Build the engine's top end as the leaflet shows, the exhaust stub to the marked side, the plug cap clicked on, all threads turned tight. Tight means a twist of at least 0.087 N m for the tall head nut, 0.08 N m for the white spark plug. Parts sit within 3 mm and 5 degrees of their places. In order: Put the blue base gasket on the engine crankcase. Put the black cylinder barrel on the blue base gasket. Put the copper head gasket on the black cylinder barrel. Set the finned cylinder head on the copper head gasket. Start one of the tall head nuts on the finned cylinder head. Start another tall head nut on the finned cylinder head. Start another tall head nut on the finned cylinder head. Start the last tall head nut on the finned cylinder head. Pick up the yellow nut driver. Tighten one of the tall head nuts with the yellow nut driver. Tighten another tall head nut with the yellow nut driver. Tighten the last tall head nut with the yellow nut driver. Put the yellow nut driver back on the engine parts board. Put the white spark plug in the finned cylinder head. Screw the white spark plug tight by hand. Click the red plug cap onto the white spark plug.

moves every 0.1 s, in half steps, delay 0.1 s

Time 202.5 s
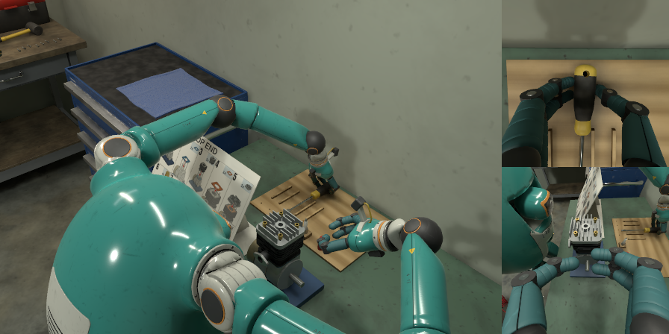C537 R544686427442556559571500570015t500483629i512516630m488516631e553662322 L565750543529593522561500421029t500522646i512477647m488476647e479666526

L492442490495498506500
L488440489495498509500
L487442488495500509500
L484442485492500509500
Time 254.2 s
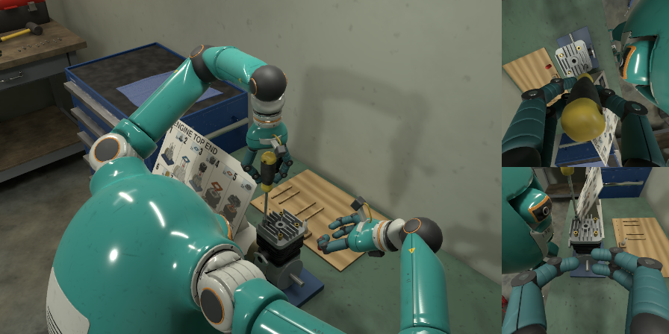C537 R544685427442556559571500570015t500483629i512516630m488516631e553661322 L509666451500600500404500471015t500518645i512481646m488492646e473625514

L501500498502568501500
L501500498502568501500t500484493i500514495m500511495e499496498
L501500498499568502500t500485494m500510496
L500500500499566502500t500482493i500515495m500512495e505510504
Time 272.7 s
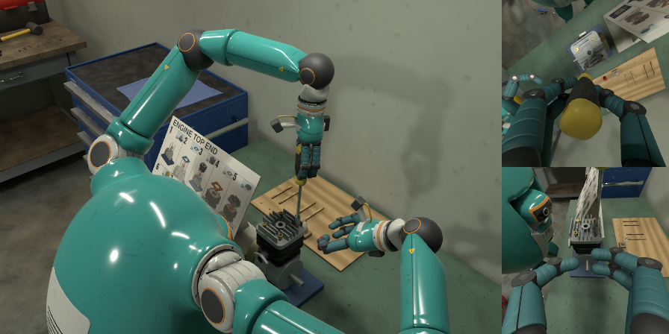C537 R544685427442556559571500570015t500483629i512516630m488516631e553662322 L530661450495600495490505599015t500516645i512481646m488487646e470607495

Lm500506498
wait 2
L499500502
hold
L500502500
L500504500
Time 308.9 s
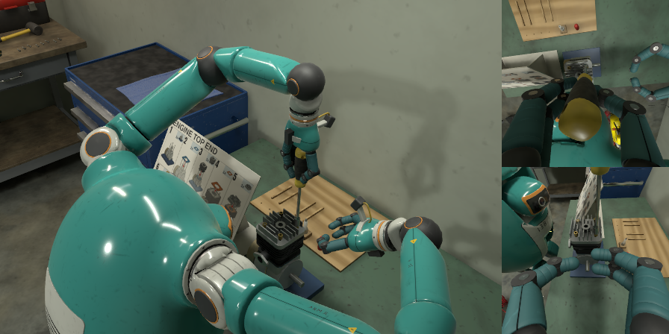C537 R544685427442556559571500570015t500483629i512516630m488516631e550646323 L527662448501600504550503413015t500516645i512481646m488487646e479620500

L498498499500518500500e490482497
L498498499500522500500
L499498502500520500500
L499500502500512500500
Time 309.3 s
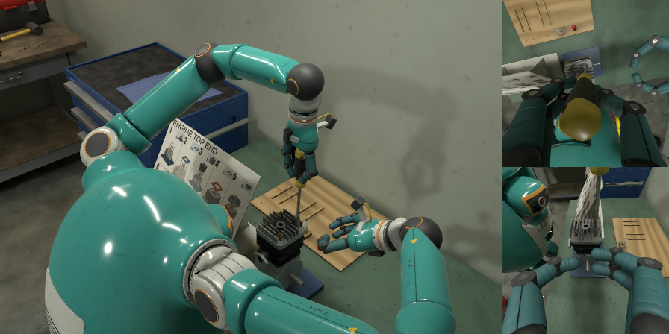C537 R544685427442556559571500570015t500483629i512516630m488516631e550646323 L527662447502600504540503409015t500516645i512481646m488487646e477618500

L500500500
hold
hold
L500500500500508500500
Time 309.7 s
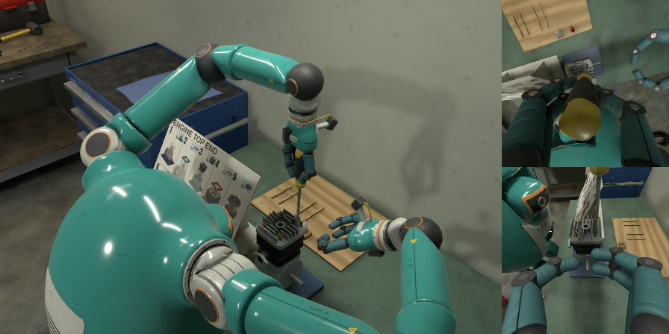C537 R544685427442556559571500570015t500483629i512516630m488516631e550646323 L527662448502600504535503407015t500516645i512481646m488487646e477618501

L499500502500518500500
L498500501500522500500
L498500501500520500500
L500500500
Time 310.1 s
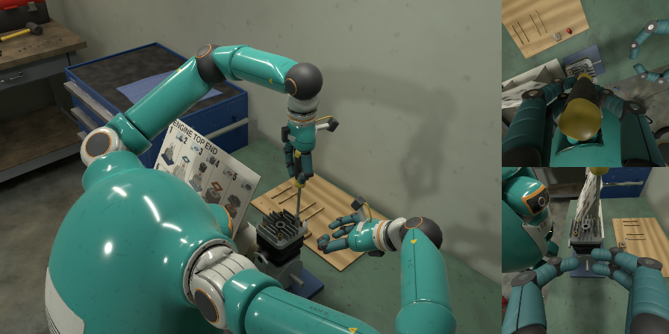C537 R544685427442556559571500570015t500483629i512516630m488516631e550646323 L527662448502600504526503403015t500516645i512481646m488487646e478619501

L500500500500504500500
hold
L500500500
hold
L500502500
L500504500
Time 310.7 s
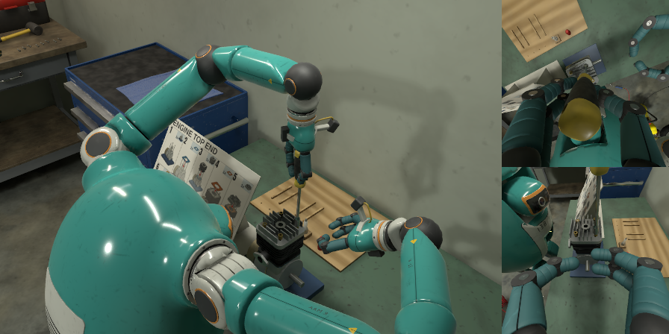C537 R544685427442556559571500570015t500483629i512516630m488516631e550646323 L527662448503600504520503402015t500516645i512481646m488487646e478619502

L500504500
L500504500
hold
hold
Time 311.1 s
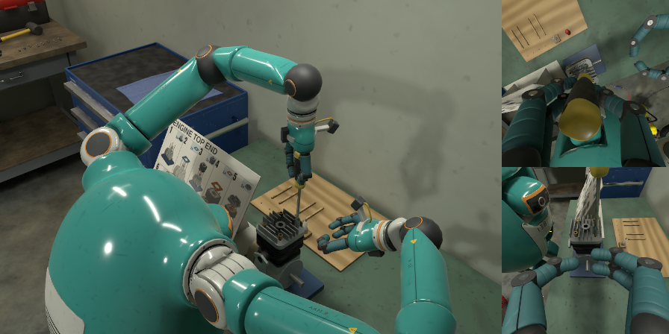C537 R544685427442556559571500570015t500483629i512516630m488516631e550646323 L527663448503600504520503402015t500516645i512481646m488487646e478620502

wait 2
L502502501
hold
L501506502
L501506502
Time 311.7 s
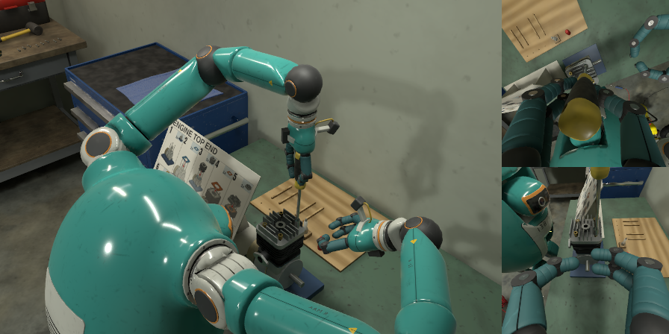C537 R544685427442556559571500570015t500483629i512516630m488516631e550646323 L527664448503600504520503402015t500516645i512481646m488487646e478620502

L501508502
L501508502
L501508502
L500506500
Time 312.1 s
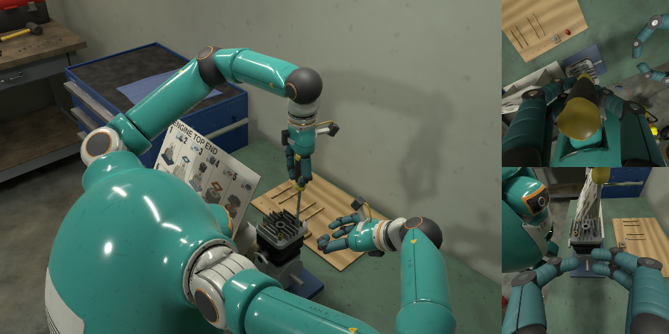C537 R544685427442556559571500570015t500483629i512516630m488516631e550646323 L527665448503600504520503402015t500515645i512481646m488487646e478621503

L500500500t500486494i500518493m500506498
hold
hold
hold
hold
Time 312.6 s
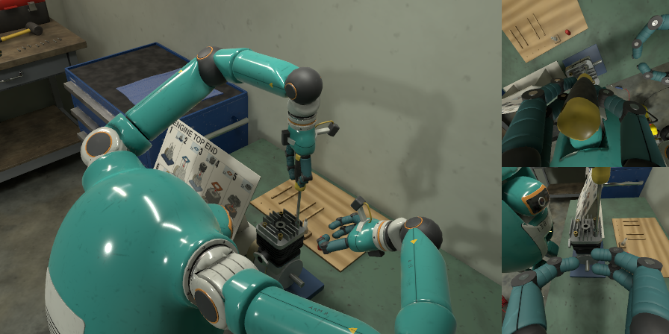C537 R544685427442556559571500570015t500483629i512516630m488516631e550646323 L527665448503600504520503402015t500515644i512481646m488487646e478621503

hold
L499500502502546501500
L499500504501592502500t500487495i500515495m500504499e499510510
L500500506501612502500t500488495m500503499e496506513
L500502506502612501500t500489496i500514495
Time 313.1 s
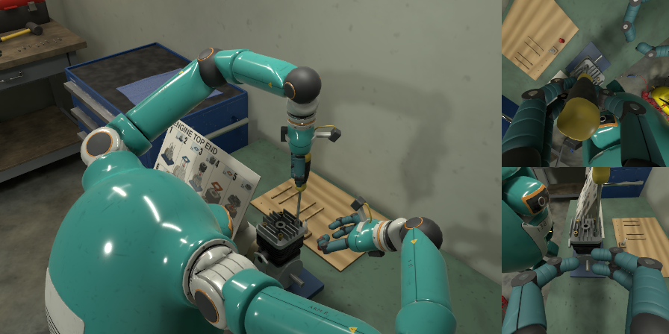C537 R544685427442556559571500570015t500483629i512516630m488516631e550645323 L527665449504600503478503403015t500516645i512480646m488487646e478622504

L501502504499612502500t500490496i500513495m500502499e500512513
L503500503501614502500t500491496e498506508
L505502504502614501500t500491497i500514495
L503502503502614501500i500515495e501508504
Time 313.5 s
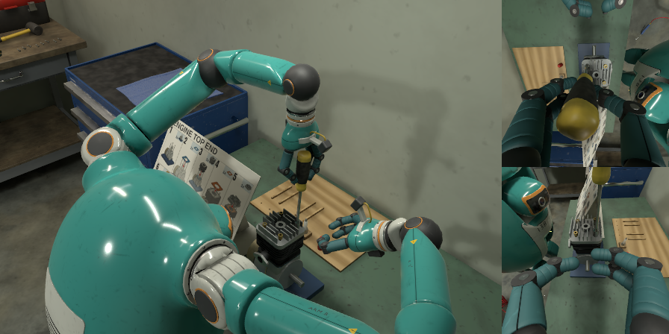C537 R544685427442556559571500570015t500483629i512516630m488516631e550646323 L528665450504600499413503451015t500516645i512480646m488486646e478624506

L506502502501614502500t500490496
L506502500501612502500e509514498
L506502500499612502500
L504502499501606502500
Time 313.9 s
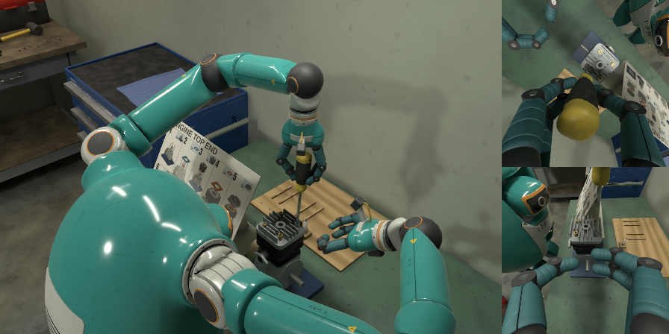C537 R544686427442556559571500570015t500483629i512516630m488516631e550645323 L529665450502600496405503532015t500516645i512481646m488487646e479627506

L502502499502568501500
L500502500500526500500
hold
L500502500
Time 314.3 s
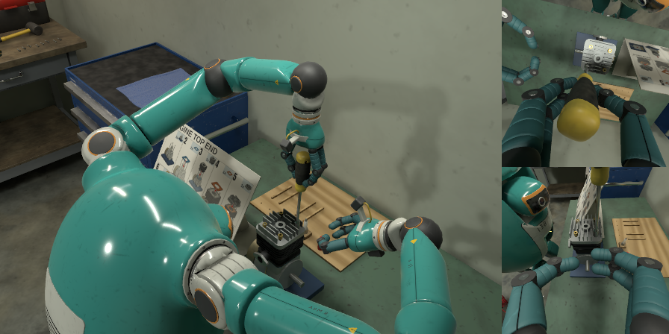C537 R544685427442556559571500570015t500483629i512516630m488516631e550646323 L529665450500600495426503567015t500516645i512481646m488487646e481630506

Lt500493497i500511496
Lt500498499i500504499m500501500
L500502500500490500500t500501500i500499500m500499500
L498502499502454499500t500502500i500498500m500497500
L496502499502416499500t500503500i500497500m500496500
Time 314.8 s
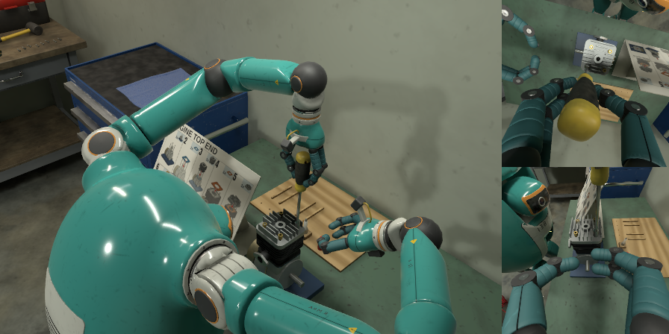C537 R544685427442556559571500570015t500483629i512516630m488516631e550646323 L529665450500600495422503562018t500517645i512479646m488486646e481630506

L497500497501398498500t500504500i500496500m500495500
L499500498500394500500t500506500i500494500m500492500e485468495
L499498498500394500500t500506500i500496500
L499498498500394500500i500501500
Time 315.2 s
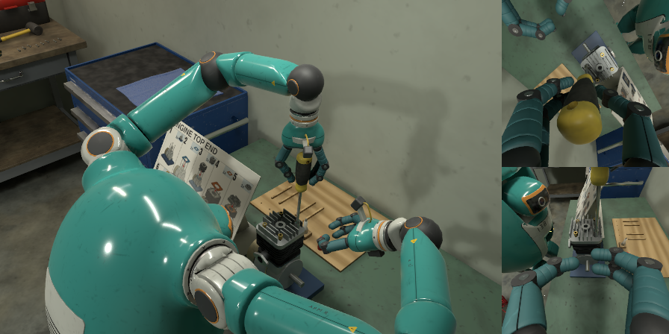C537 R544685427442556559571500570015t500483629i512516630m488516631e550645323 L528665450502600498400502493029t500523645i512474646m488479646e479625506

L499502498500394500500t500501500
L500500500500394500500
L502500501498396499500
L502500501498396499500e489472488
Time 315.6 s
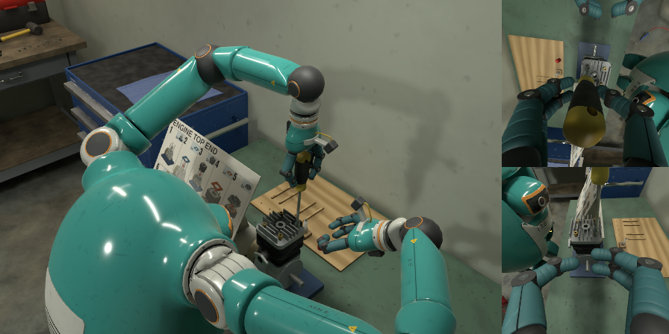C537 R544685427442556559571500570015t500483629i512516630m488516631e550645323 L528666449502600501434502425032t500525645i512476646m488476646e477620503

L500500500498394501500t500500501
L500498500498394501500
L500500500498394499500
L498500499499396498500e483470487
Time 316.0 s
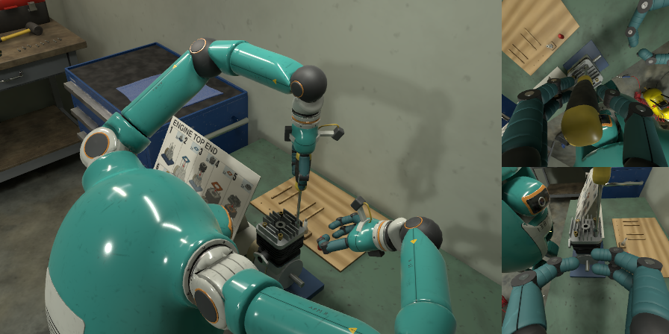C537 R544685427442556559571500570015t500483629i512516630m488516631e550646323 L528666449500600501496500400032t500525645i512476646m488476646e475615501

L498500499499396498500
L498498499498394499500
L498500499498394499500e484472483
L501498498498396499500
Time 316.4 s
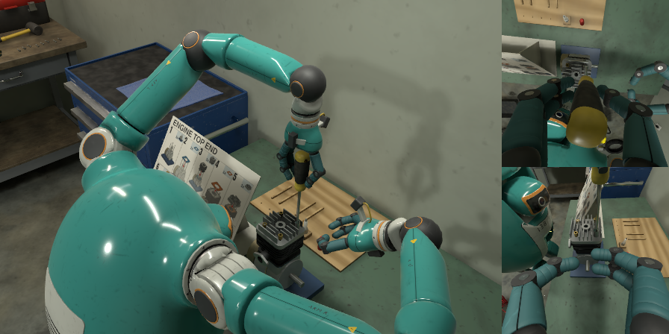C537 R544685427442556559571500570015t500483629i512516630m488516631e550645323 L528666449499600500574500433032t500525646i512476646m488476646e471609499

L499498498499396498500
L499500498498394499500e482470476
L501500498498394499500
L501500498500396500500
